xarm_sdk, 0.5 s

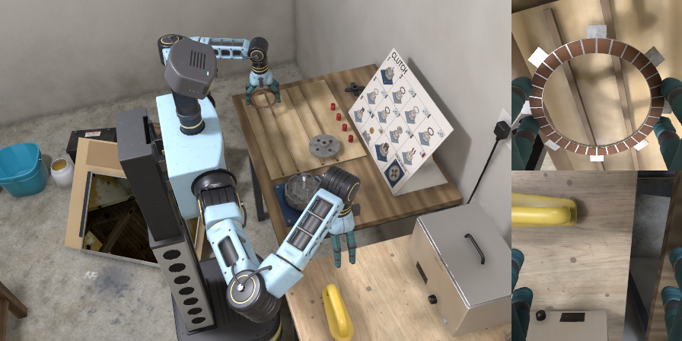R 340 -359 252, 0 0 -100, 0 100 0, 112, tips 19 -66 131, 19 66 131, -19 66 131, -19 -66 131. L 331 424 71, 0 0 -100, 98 -22 0, 100, tips 19 58 132, 19 -58 132, -19 -58 132, -19 58 132. Base. Camera 70 -996 1335, 9 64 -76, 97 -23 -8
right.set_servo_cartesian([339.7, -358.8, 252.1, 179.9, 0.0, 179.9])
right.set_gripper_position(850)
right.move_thumb(18.6, -65.9, 131.1)
right.move_index(18.6, 65.8, 131.2)
right.move_middle(-18.6, 65.8, 131.2)
right.move_ring(-18.6, -65.8, 131.2)
left.set_servo_cartesian([330.9, 424.4, 70.7, 179.8, 0.0, 77.3])
left.set_gripper_position(762)
left.move_thumb(18.9, 58.0, 131.6)
left.move_index(18.6, -58.3, 131.9)
left.move_middle(-18.6, -57.9, 131.7)
left.move_ring(-18.6, 58.1, 131.8)
base.move(0.0, 0.0, 0.0)

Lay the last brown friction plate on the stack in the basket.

right.set_servo_cartesian([340.1, -359.2, 251.8, 179.9, 0.1, 179.9])
right.move_thumb(18.6, -65.8, 131.2)
right.move_index(18.6, 65.7, 131.2)
right.move_middle(-18.6, 65.7, 131.2)
right.move_ring(-18.6, -65.7, 131.2)
left.set_servo_cartesian([336.7, 302.0, 144.5, 179.9, 0.2, 80.6])
left.set_gripper_position(649)
left.move_thumb(18.8, 52.7, 133.3)
left.move_index(18.6, -50.5, 132.9)
left.move_middle(-18.6, -50.0, 133.1)
left.move_ring(-18.6, 50.2, 133.3)
base.move(0.1, 0.0, 0.0)
